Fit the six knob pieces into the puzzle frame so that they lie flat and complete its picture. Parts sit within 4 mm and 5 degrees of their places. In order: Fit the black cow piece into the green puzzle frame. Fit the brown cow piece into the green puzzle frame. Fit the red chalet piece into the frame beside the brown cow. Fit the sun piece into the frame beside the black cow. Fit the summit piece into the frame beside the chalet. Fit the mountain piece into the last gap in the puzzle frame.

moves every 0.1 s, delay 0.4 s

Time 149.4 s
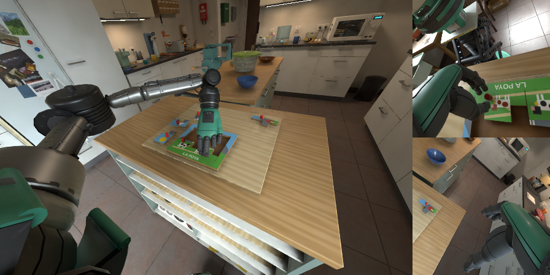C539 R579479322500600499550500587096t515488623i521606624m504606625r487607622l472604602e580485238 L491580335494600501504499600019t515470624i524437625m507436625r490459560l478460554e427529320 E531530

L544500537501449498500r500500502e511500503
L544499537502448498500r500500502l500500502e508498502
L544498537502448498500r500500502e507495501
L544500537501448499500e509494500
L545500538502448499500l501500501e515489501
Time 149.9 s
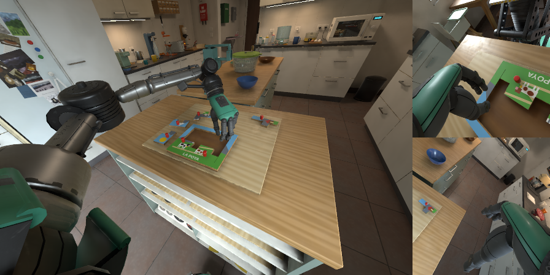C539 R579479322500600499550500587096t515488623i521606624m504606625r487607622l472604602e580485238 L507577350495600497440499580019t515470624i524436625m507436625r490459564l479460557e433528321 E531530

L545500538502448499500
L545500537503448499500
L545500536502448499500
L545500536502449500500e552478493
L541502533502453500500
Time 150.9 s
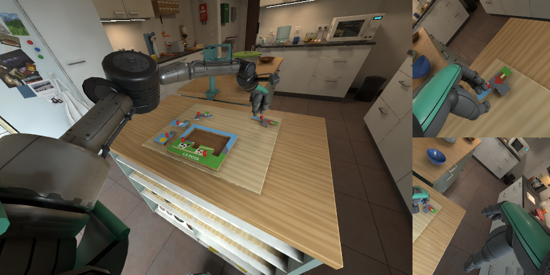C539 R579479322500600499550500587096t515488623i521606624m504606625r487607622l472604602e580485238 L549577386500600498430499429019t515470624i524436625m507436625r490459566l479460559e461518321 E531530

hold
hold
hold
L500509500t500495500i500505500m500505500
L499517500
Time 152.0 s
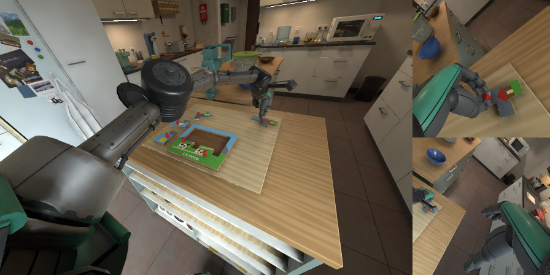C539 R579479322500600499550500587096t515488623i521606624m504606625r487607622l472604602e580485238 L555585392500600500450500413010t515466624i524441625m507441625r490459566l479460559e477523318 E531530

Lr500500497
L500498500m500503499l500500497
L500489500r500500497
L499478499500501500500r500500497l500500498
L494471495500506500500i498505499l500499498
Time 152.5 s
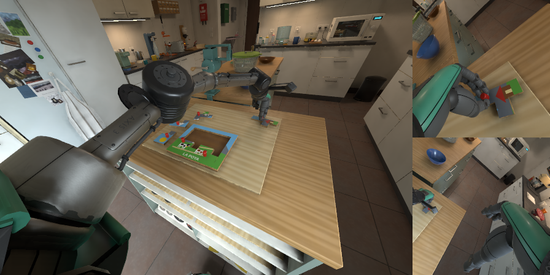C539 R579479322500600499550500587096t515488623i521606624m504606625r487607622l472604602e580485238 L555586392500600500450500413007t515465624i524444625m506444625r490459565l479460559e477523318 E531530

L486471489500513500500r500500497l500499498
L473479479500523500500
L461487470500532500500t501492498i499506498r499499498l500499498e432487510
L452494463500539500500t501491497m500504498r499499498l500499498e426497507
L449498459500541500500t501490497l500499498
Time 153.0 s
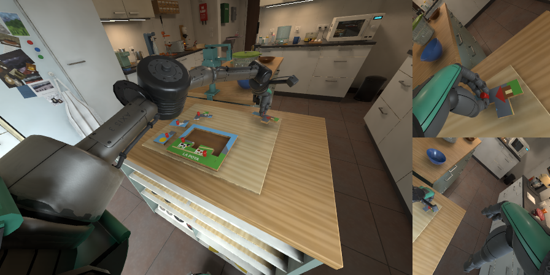C539 R579479322500600499550500587096t515488623i521606624m504606625r487607622l472604602e580485238 L554580391500600500448500415006t515464624i524443626m506444625r491460561l479460555e475520318 E531530

L448499458499542500500r500499498
L448501457499543500500
L449500459499542500500r500499499
L451501461499540500500e462513490
L459502467499534501500
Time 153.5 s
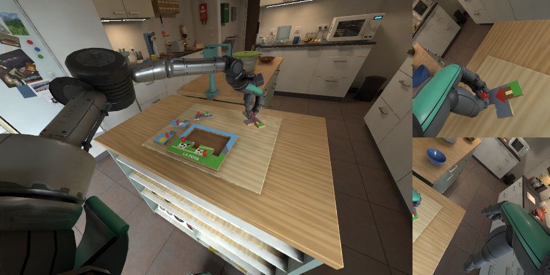C539 R579479322500600499550500587096t515488623i521606624m504606625r487607622l472604602e580485238 L536573376500600501412500453005t515464624i524443626m506444625r490459557l478458552e444516321 E531530

L468504473499528501500
L479508482499518501500
L488512490499511501500
L495510496
L498504499499502500500
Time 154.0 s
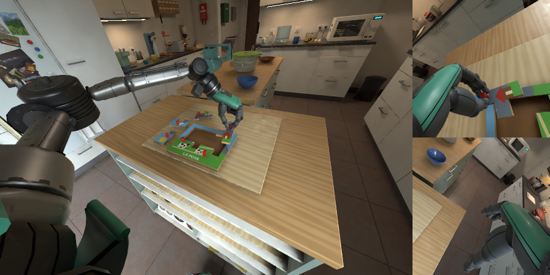C539 R579479322500600499550500587096t515488623i521606624m504606625r487607622l472604602e580485238 L513573356501600501402500518005t515464624i524443626m506444625r490458556l478458551e421524317 E531530

hold
hold
hold
L501505500499496501500i498507497
L502511500498494501500
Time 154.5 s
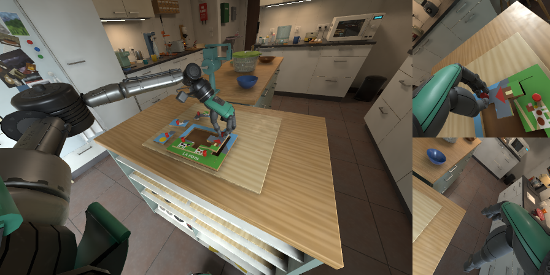C539 R579479322500600499550500587096t515488623i521606624m504606625r487607622l472604602e580485238 L507577351500600500407500536005t515464624i524443626m506444625r490458556l478458551e417526315 E531530

L501512500499495501500
L500509500
L500505501500499500500
L500504501
L501502501
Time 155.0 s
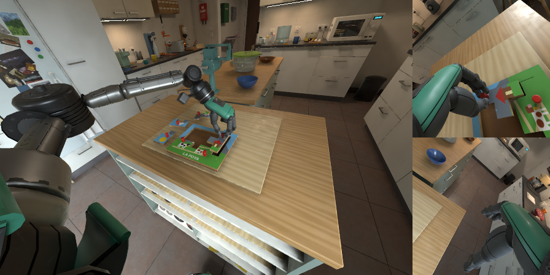C539 R579479322500600499550500587096t515488623i521606624m504606625r487607622l472604602e580485238 L507579351499600499405500532005t515464624i524444625m506444625r490458556l478458551e417527316 E531530

L501502499
L500501498
L498501497
L498500498499500499500
L500501499497500499500
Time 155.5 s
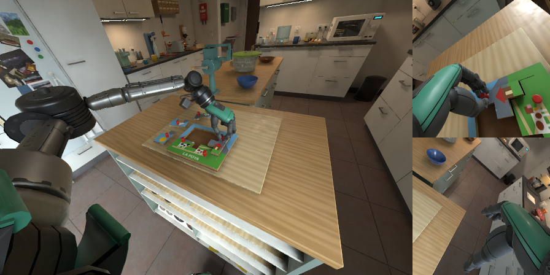C539 R579479322500600499550500587096t515488623i521606624m504606625r487607622l472604602e580485238 L507582351499600498405500530005t515464624i524444625m506444625r490458556l478458551e417528316 E531530

L501502501496500499500
L500503502496500499500
L500502501497500499500
L500501500
L500503499
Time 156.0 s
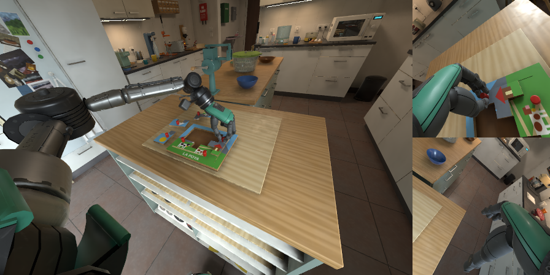C539 R579479322500600499550500587096t515488623i521606624m504606625r487607622l472604602e580485238 L507583351500600497405501530005t514464624i524444625m506444625r490458556l478458551e417529315 E531530

L500505500
hold
hold
hold
L500502500t500493498i499505498m500502499
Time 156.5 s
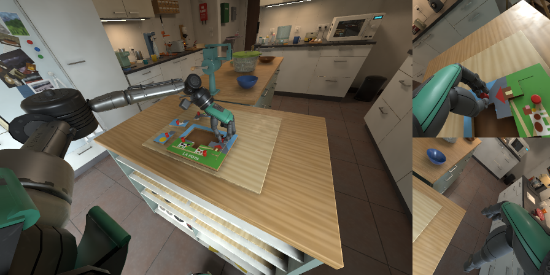C539 R579479322500600499550500587096t515488623i521606624m504606625r487607622l472604602e580485238 L507584351501600492405503530005t514464624i524444625m506444625r490458556l478458551e418529316 E531530

Lt500498500i500502500m500501500
Lt500501500i500499500m500499500
L500502500t500501500i500499500m500498500
Lt500501500i500498500m500498500
L500498500t500502500i500497500m500497500
L500487499t500505499i500494499m500493500r500501501l500501501e501493500
L496477500t501504500i500495500r500503503l500500503e499490499
L480475505501502500500t501502500r500501506l500501504e491492495
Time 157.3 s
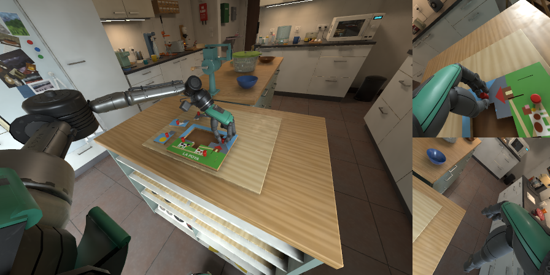C539 R579479322500600499550500587096t515488623i521606624m504606625r487607622l472604602e580485238 L507585351501600492405503530008t514466624i524442626m506443625r490458556l478458551e418530316 E531530

L461482511501504500500r500501505e483499491
L445490517502506500500l501503504e478502488
L436496519502507500500m500500501r500500502l501502503
L433500519502507501500r500500502l501501503
L433500519502506501500r500500502
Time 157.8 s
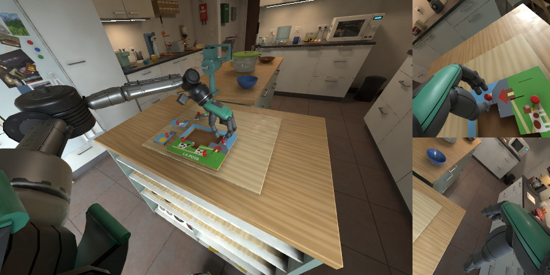C539 R579479322500600499550500587096t515488623i521606624m504606625r487607622l472604602e580485238 L504579352501600493405503531019t515471624i524436626m506436625r490460560l478459554e416527315 E531530

L434500519503506501500r500500502
L436500518502507500500l500500501
L445501516502506500500
L457504513501505501500r500500501
L471508509501503501500
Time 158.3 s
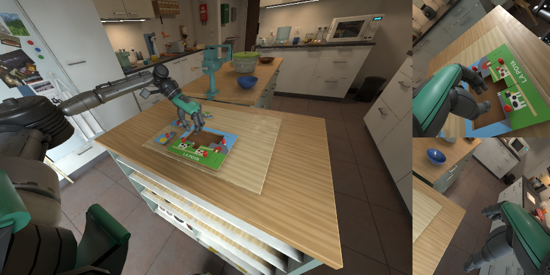C539 R579480323500600499550500587096t515488623i521606624m504606625r487607622l472604602e581485238 L474577360500600496409502541020t515470624i524436626m506436626r490460564l479461559e406530308 E531530

L482510506501502501500
L491507503
hold
hold
hold
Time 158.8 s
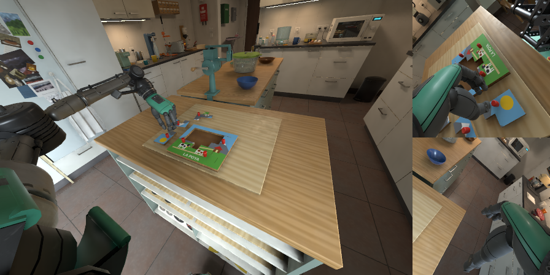C539 R579479323500600499550500587096t515488623i521606624m504606625r487607622l472604602e581485238 L449579367501600499413501549019t515470624i524436626m506436626r490460566l479461560e403532306 E531530

hold
L501509498t500498500i499504500m500504500e499497501
L501517498t500495500i499506500m500506500e499500499
L501517498i500506499m500506499
L500510499t500496500i500506499m500506499
L500504500t500496500i500505500m500505500
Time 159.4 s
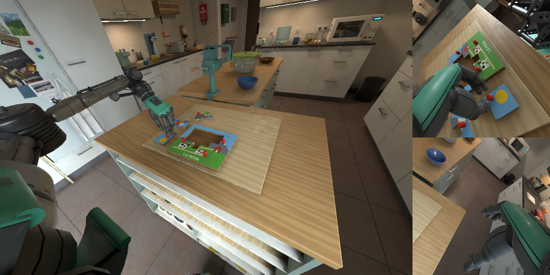C539 R579479323500600499550500587096t515488623i521606624m504606625r487607622l472604602e580485238 L447580368500600500413500549019t515470624i524436626m506436626r490460566l479461560e402532306 E531530

Lt500500499i500501500m499500500
Lt500496499m500501499r500500499l500500499
Lt501491497i499502498m500503498r500500497l501500497
Lt501493498i499502499m500502499
L500498499i499503499m500503499r500500497l501499497
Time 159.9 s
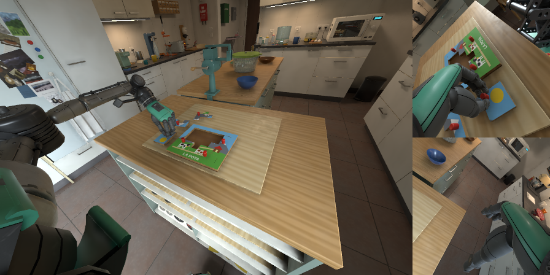C539 R579479323500600499550500587096t515488623i521606624m504606625r487607622l472604602e580485238 L447586367500600500413500549007t515466625i524444626m506444626r490460566l479461560e402532305 E531530

L500488499i499504499r500500497
L500478499500499500500r500500497l500500498
L502475500500493500500r500500497l500500498
L503480500500486500500
L506485500500475500500
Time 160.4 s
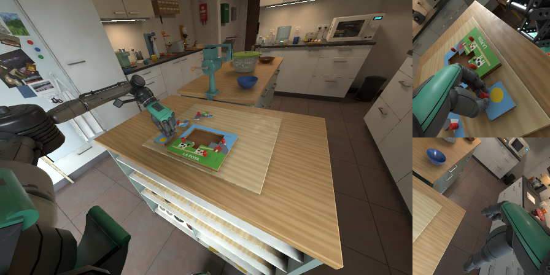C539 R579479323500600499550500587096t515488623i521606624m504606625r487607622l472604602e580485238 L447586367500600500413500549006t515465624i524443625m506444625r490460563l479461557e402532305 E531530

L508489500500465500500t500494499r500499499l500499499
L511492500500457500500
L513494500500453500500t500492498r500499499l500499498
L515495500500451499500t501491497i499504498m500504498r500499498
L516497500500450499500i499505498
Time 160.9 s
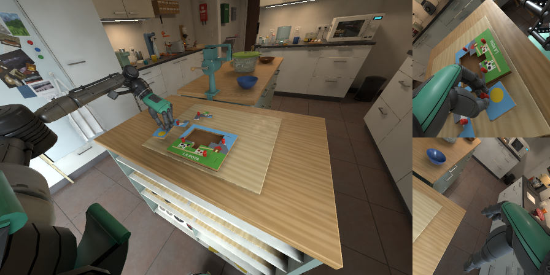C539 R579479323500600499550500587096t515488623i521606624m504606625r487607622l472604602e580485238 L448577368499600500405500532006t515465624i524443625m506444625r490460559l479460554e399532302 E531530

L516498500500450499500r499499499l500499499
L517499500500450500500r499499499
L517499500501450500500
L517500501501450500500
L517499501501450499500
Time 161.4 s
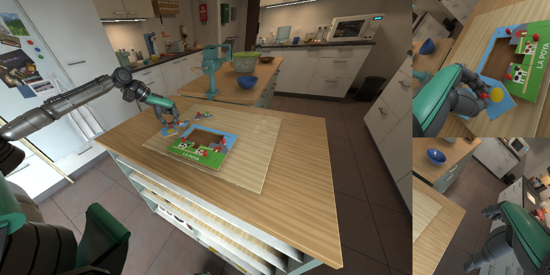C539 R579479323500600499550500587096t515488623i521606624m504606625r487607622l472604602e580485238 L455574368499600499410499455006t515464624i523443625m507444625r490459557l478459552e389535290 E531530

L517500501500450499500
Re500500499 L517500501500450500500e530488536
L517501500499450500500e538485539
L516500501500450500500e545483539
L516503500499451500500
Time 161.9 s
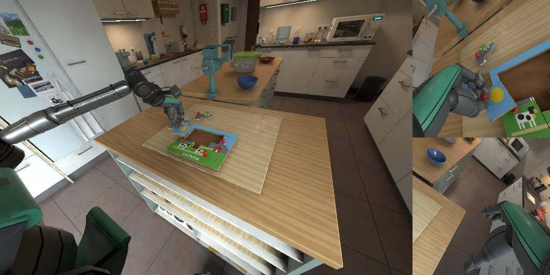C539 R579479323500600499550500587096t515488623i521606624m504606625r487607622l472604602e580485238 L464574368500600500474500404006t515464624i524443625m507444625r490458556l478458551e390534292 E531530

L514503500499455501500
L512505499499462501500
L508507499499473501500
L504509499499484500500
L501506499500493500500
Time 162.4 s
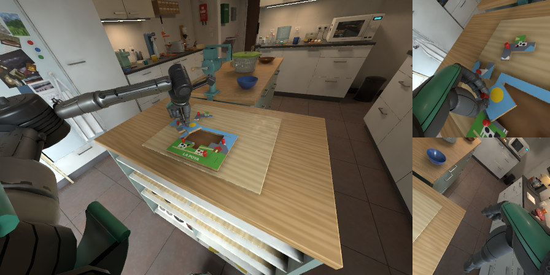C539 R579479323500600499550500587096t515488623i521606624m504606625r487607622l472604602e580485238 L472575369501600500555500416006t515464624i524443625m507444625r490458556l478458551e408528310 E531530

hold
L500500500
hold
hold
L501504501495501502500
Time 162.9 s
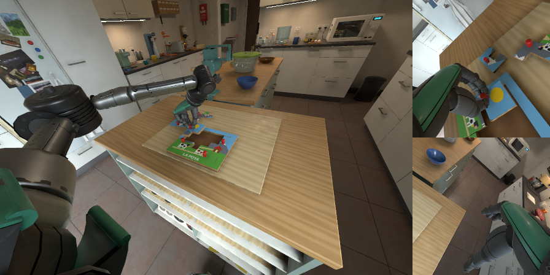C539 R579479323500600499550500587096t515488623i521606624m504606625r487607622l472604602e580485238 L475578369500600500584500446006t515464624i524443625m507444625r490458556l478458551e420528317 E531530

L502508503492502504500
L502510503493502503500e510498504
L501508501
L499505499
L498504498
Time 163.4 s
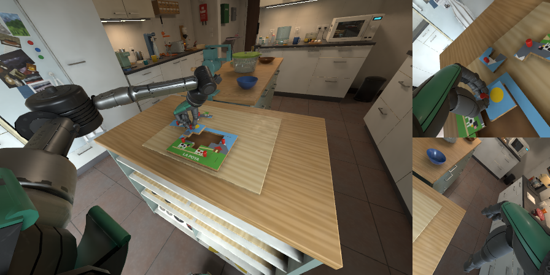C539 R579479323500600499550500587096t515488623i521606624m504606625r487607622l472604602e580485238 L475579369499600498584500446006t515464624i524443625m507444625r490458556l478458551e421528318 E531530

hold
L500502499
L501501501
L501501502
L501500502502500499500
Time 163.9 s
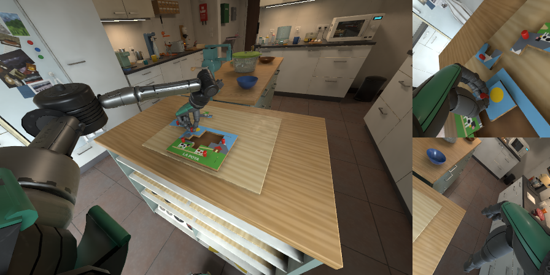C539 R579479323500600499550500587096t515488623i521606624m504606625r487607622l472604602e580485238 L475582369496600492583499444006t515464624i524443625m507444625r490458556l478458551e424528318 E531530

L500501500504500498500t500492498r500499499
L499501498505500498500
L498502498504500498500
L498502499503500498500
L497502501
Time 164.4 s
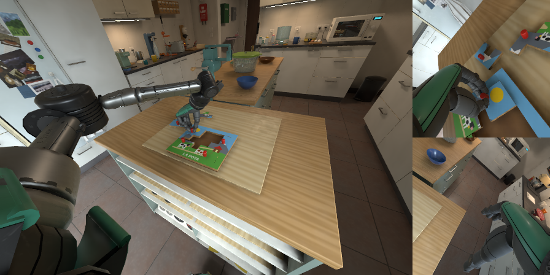C539 R579479323500600499550500587096t515488623i521606624m504606625r487607622l472604602e580485238 L476583370497600493583499444006t515464624i524443625m507444625r490458556l478458551e424528318 E531530

L498503501
L499504501
L500504500
hold
L500501500
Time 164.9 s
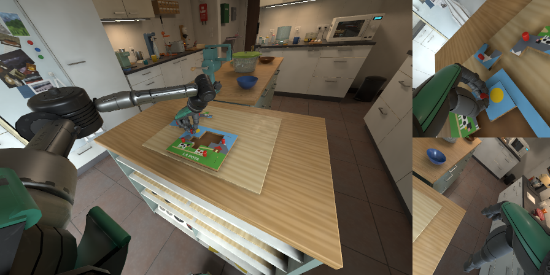C539 R579479323500600499550500587096t515488623i521606624m504606625r487607622l472604602e580485238 L475584369500600499583499444006t515465624i524444625m507444625r490457556l478458551e420529317 E531530

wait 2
L500502500t500496499i500502500m500502499
Lt501500500i500501500m500501500
Lt500501500i500499500m500499500
Lt500501500i500498500m500498500
Lt500502500i500497500m500497500
L500498500t500502500i500497500m500497500
L500488499t500504500i500495500m500494500r500501504l501502502
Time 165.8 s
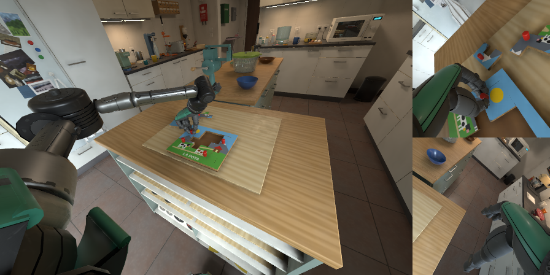C539 R579479323500600499550500587096t515488623i521606624m504606625r487607622l472604602e580485238 L475585370500600499583500444007t515466625i524443625m507444625r490457556l478458551e420530317 E531530

L498479501500499500500t500503500l500501503
L489476512500492500500r500503504l500502506
L478481525500485500500r500501505l500501504
L469489537500479500500i500499500r500501505e509495503
L465497542500476500500r500499503l501500502e516496506
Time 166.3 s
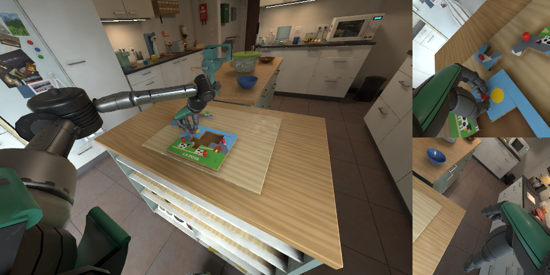C539 R579479323500600499550500587096t515488623i521606624m504606625r487607622l472604602e580485238 L475583370500600499583499444017t515470625i524438625m507438625r490458558l478459552e420529317 E531530

L468501538501478500500r500500502
L474505529501482500500r500500502l501500502
L482508520501488501500
L489510513501492501500
L495507506
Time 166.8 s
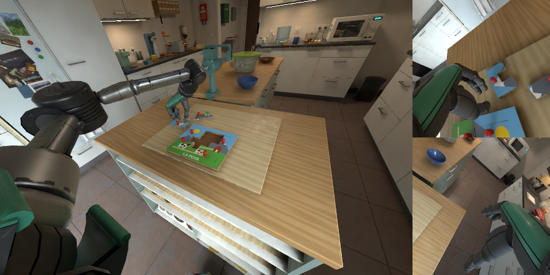C539 R579479323500600499550500587096t515488623i521606624m504606625r487607622l472604602e580485238 L462577385500600499596499472020t515471625i524436625m507436625r490460564l478461558e424527318 E531530

hold
L500500499500500500500
L500499499
hold
L500504500t500494500i500504500m500504500
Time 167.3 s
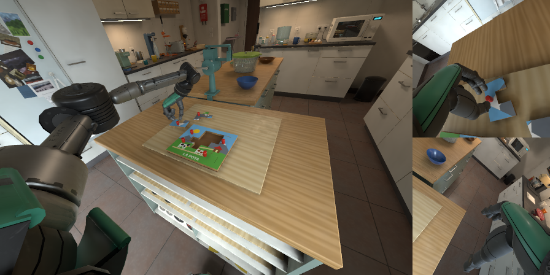C539 R579479323500600499550500587096t515488623i521606624m504606625r487607622l472604602e580485238 L455580392500600500599500487020t515471625i524436625m507436625r490460566l479461559e430529321 E531530

L499512499
L499516498t500494500i500505500m500504500
L499513498t500495500i500505500m500504500
L500507499t500500499i500505500m500504500
Li499500500m500505500
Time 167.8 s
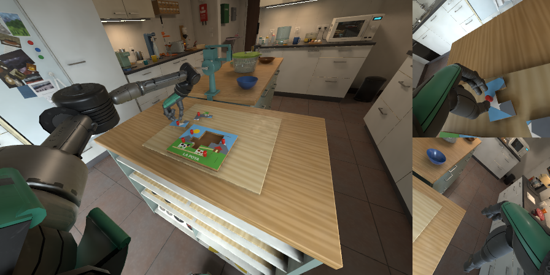C539 R579479323500600499550500587096t515488623i521606624m504606625r487607622l472604602e580485238 L455581392500600500599500487015t515468625i524438625m507438625r490460566l479461559e430529321 E531530

Lt500497499i499501499m499500500
L501500500t501491498i499503499m499500499r500500499
Lt501489498i500504499m500500499r500500497l500500497
Lt501492498i499505499m500502499
L500494500i499506498m500503499r500500497
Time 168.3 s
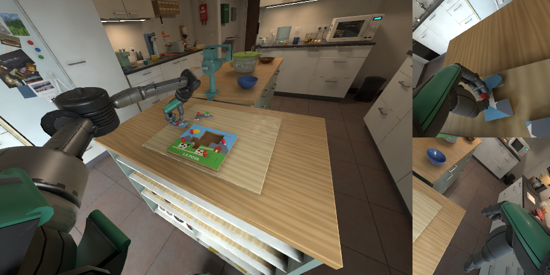C539 R579479323500600499550500587096t515488623i521606624m504606625r487607622l472604602e580485238 L454586392500600500599500487008t515466624i524442626m507444625r490460566l479461559e429531321 E531530

L499483500r500500497l501499498
L501475499500503500500l501499498
L502475497500509500500t501493498r500500497l500499498
L506480495500519500500l500500498
L510485493501530500500t501492498r500499497l500500498e474493490
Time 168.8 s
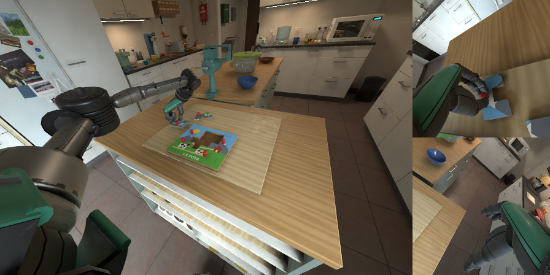C539 R579479323500600499550500587096t515488623i521606624m504606625r487607622l472604602e580485238 L455585392500600500599500487006t514463624i524442626m506443625r490460563l479461556e429531321 E531530

L515490490501539500500l500499498e469495487
L518494488500544500500r500499498e468497485
L520495487500547500500t502491497i499506498m500503498r500499498l500499499
L521497486500548500500m500504498
L521499486500548500500i498507498r500499499l500500499
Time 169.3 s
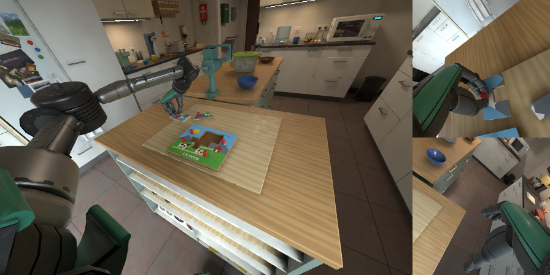C539 R579479322500600499550500587096t515488623i521606624m504606625r487607622l472604602e580485238 L458574390500600500591500458005t514463624i524442626m506443625r490459558l479459553e423527318 E531530

L522500486500548500500m500503499r499499499
L522500486500548500500
L521499486500548499500
L521499486500548499500
L521500486500549499500e491501493
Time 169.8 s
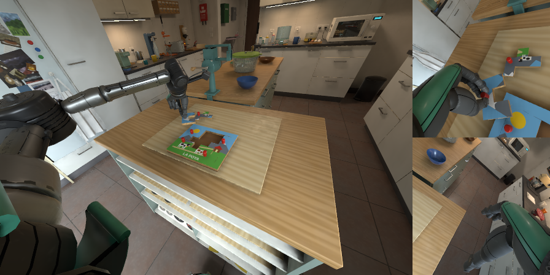C539 R579479322500600499550500587096t515488623i521606624m504606625r487607622l472604602e580485238 L468574383499600500532500405005t514463624i524442626m506443624r490458556l478458551e408528310 E531530

L522500487500549499500e497499497
L522500487500548499500e503498503
L522500486499548500500
L522500486499549500500
L523500487499549499500
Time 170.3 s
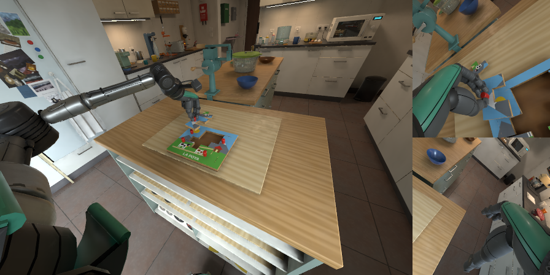C539 R579479322500600499550500587096t515488623i521606624m504606625r487607622l472604602e580485238 L479573376499600500451500413005t514463624i524442626m506443625r489458556l478458551e400531304 E531530

L523501486499549499500
L521502487500545499500
L518503488500540499500
L513506491500531500500e525500514
L508509494500521500500e518498509
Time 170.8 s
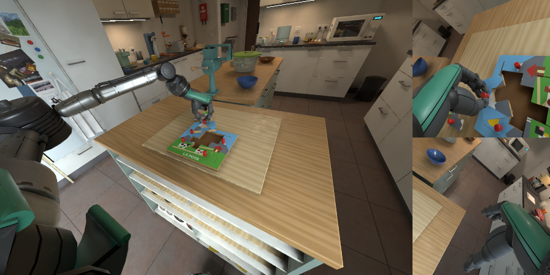C539 R579479322500600499550500587096t515488623i521606624m504606625r487607622l472604602e580485238 L490574370499600500403499478005t514463624i524442626m506443625r489458556l478458551e405530308 E531530

L504508498500511500500e511500505
L501504499
L500502499
hold
hold
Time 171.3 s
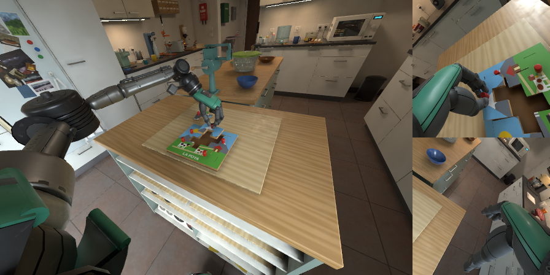C539 R579479322500600499550500587096t515488623i521606624m504606625r487607622l472604602e580485238 L497576365500600500405500532005t514463624i524442626m506443625r489458556l478458551e418530316 E531530

L500505500502495500500
L500509500503491500500
L499511500502492500500
L499508500501496500500
L500506501
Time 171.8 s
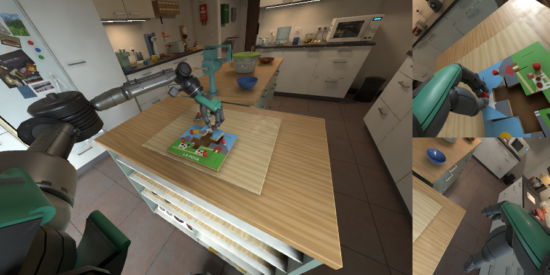C539 R579480323500600499550500587096t515488623i521606624m504606625r487607622l472604602e581485238 L498578365500600500406500533005t514463624i524442626m506443625r489458556l478458551e419531317 E531530

L500504502
L501503501
L502501499
L500500498
L498500498
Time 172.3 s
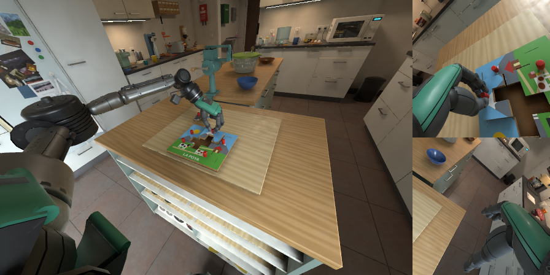C539 R579480323500600499550500587096t515488623i521606624m504606625r487607622l472604602e581485238 L497582366500600503403499525005t514463624i524442626m506443625r489458556l478458551e416532315 E531530

L498501498499500499500
L501502498497500499500
L501502501496500499500
L500502502496500499500
L500502503497500499500
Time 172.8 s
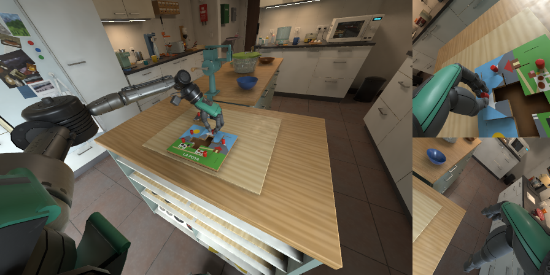C539 R579480323500600499550500587096t515488623i521606624m504606625r487607622l472604602e581485238 L497583365500600503403499525005t514463624i524442626m506444625r489458556l478458551e416533315 E531530

L500502502
L500503502
L500504501
L500504500t501492498i498508497m500502499r500499500
hold
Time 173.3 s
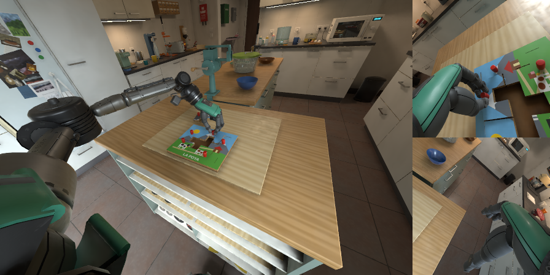C539 R579480323500600499550500587096t515488623i521606624m504606625r487607622l472604602e581485238 L498584366502600497403502525005t514463624i524442626m506444625r489458556l478458551e417534316 E531530

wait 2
Lt501495499i499504499m500501500
L500503501t500499500i500499500m500500501
Lt500501500m500499500
Lt500501500i500499500m500498500
L499500500t500502500i500498500m500497500
